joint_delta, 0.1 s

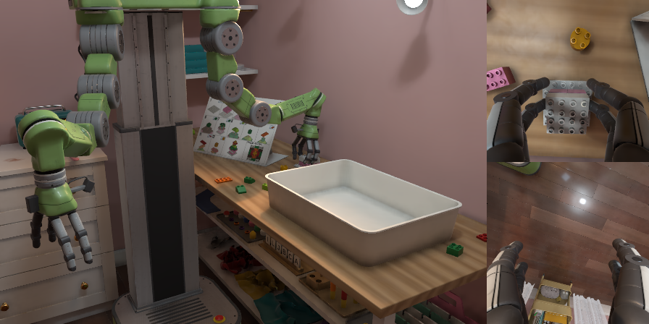R joints 25 38 15 56 127 139 81, 587 -438 157, 0 0 -100, 94 35 0, 126, tips 18 -74 147, 18 74 147, -18 74 147, -18 -74 147. L joints 97 3 35 61 122 144 28, 28 591 44, 1 -20 -98, -100 -3 0, 53, tips 19 35 147, 18 -34 146, -18 -37 146, -18 36 146. Torso joints 726. Base. Camera 1541 -514 627, -84 45 -30, 48 88 -1

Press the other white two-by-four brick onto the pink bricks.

R500499502500498503498500 L499499505492491510493500t500500500i500501500m500538489r500463489 B500500500
